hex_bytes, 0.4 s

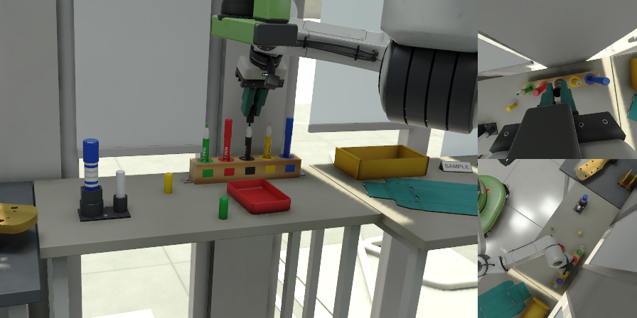R 44 257 1207, -15 91 39, 93 0 36, 16. Camera 420, 2 30 95, 100 -7 0

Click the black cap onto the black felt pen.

77E7F7925800800800FFF
